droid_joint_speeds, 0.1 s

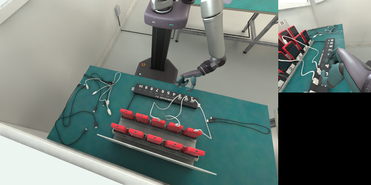R joints -39 65 14 85 103 -77 34, 543 246 88, 77 -7 -64, -10 -100 0, 13, tips 16 27 107, 17 66 108, 7 43 74, -10 40 66, -21 39 59. Torso joints 741. Base. Camera 937 137 754, -42 -18 -89, -29 96 -6

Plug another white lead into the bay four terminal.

[0.00, 0.00, 0.00, 0.00, 0.00, 0.00, 0.00, 0.89, 0.000, 0.000, 0.000, 0.000, 0.000, 0.000, 0.000, 0.000, 0.000, 0.000, 0.000, 0.000, 0.000, 0.000, 0.000, 0.000, 0.000, 0.000, 0.00]
